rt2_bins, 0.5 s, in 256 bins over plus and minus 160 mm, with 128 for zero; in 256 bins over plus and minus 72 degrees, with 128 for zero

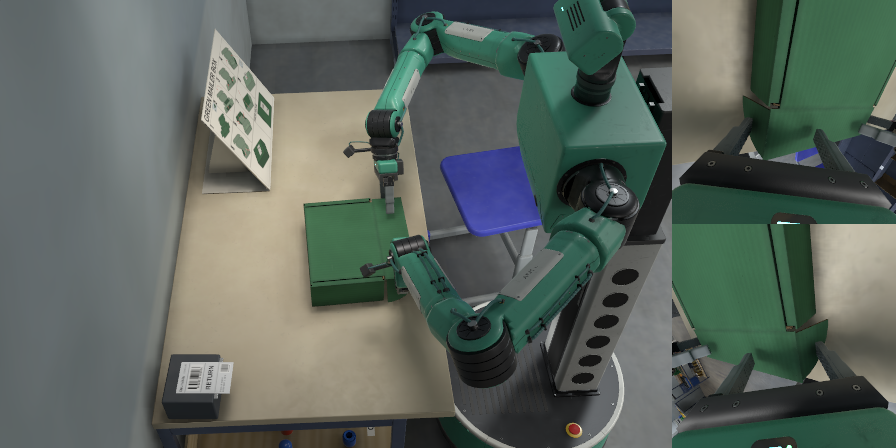R 454 -125 80, -3 50 -87, 6 -86 -50, 91. L 442 97 79, 3 -50 -87, 5 -87 50, 91. Base. Camera 593 1193 1441, 0 -68 -74, -100 3 -3

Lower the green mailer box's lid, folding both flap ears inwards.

0 128 133 127 128 128 128 46 128 123 127 128 128 128 45 128 128 128
